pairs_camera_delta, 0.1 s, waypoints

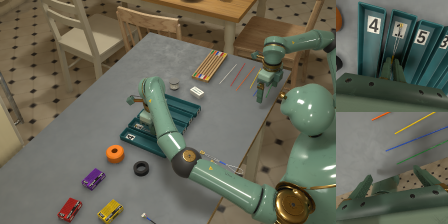R 396 -81 1461, 6 72 70, 64 -56 52, 110. L -51 68 1381, 2 70 71, 51 -62 60, 9. Camera 1032, -6 -72 -70

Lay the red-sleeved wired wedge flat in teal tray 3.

R: position x=+0 y=+0 z=+0 | L: position x=+2 y=-12 z=-14 rotation rx=+0.0 ry=+0.4 rz=+0.3 grip=+1
